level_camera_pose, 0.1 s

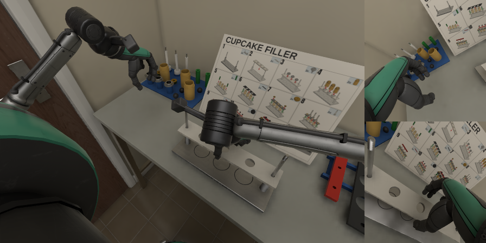R 99 411 282, -1 100 0, 62 1 79, 64, tips 15 7 125, 24 86 126, 6 86 125, -10 40 65, -21 39 58. L -131 315 463, 1 100 0, -55 1 -84, 38, tips 15 -20 124, 24 -73 125, 6 -73 126, -10 -40 66, -21 -39 60. Base. Head 33 43. Camera 1322, -4 74 68, 100 5 0
R525603320499600500562501579064t500500500i500500500m500500500r500500500l500500500 L467579366501600500445501416038t500500500i500500500m500500500r500500500l500500500 B500500500 E500500

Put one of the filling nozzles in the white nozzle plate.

R525592320499600500562501579064r500500501l500499501 Lm500501499
